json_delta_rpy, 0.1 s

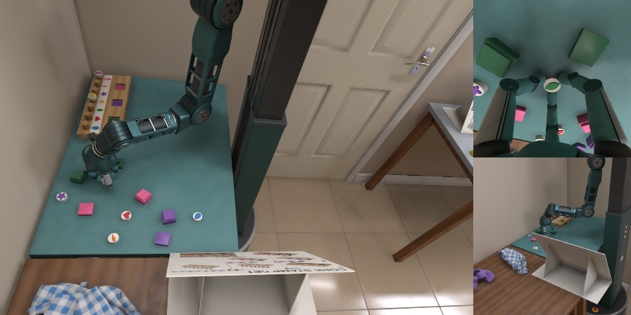R 389 182 16, 0 -1 -100, -100 6 0, 27, tips 0 -21 153, 19 11 153, -20 11 153. Base. Camera 129 788 919, -16 -62 -77, -99 5 16

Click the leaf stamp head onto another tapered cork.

{"arm": {"grip": 0.08, "thumb": {"thumb_x": 0.0, "thumb_y": 1.0, "thumb_z": -1.8}, "index": {"index_x": -3.4, "index_y": -1.8, "index_z": -2.9}, "middle": {"middle_x": 2.8, "middle_y": -2.0, "middle_z": -2.7}}}
